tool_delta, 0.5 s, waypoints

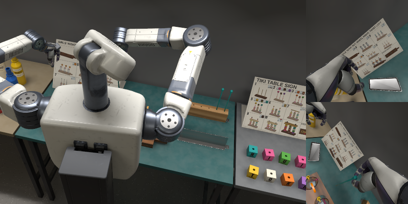R -108 880 1128, 5 100 -4, -21 5 98, 3, tips 15 33 124, 16 58 125, 7 45 64, -10 42 58, -21 41 52. L -438 968 1222, 0 100 0, -24 0 -97, 27, tips 15 -18 124, 15 -76 126, 7 -44 74, -10 -40 66, -21 -39 59. Base. Camera 1281, 5 71 70, 100 -7 0

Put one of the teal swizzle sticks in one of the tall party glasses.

R605497484501500500497t501507498i501493498m500500500r500500500l500499501 L500500500500500500499t500500500i500499500m500500499r500500500l500500500
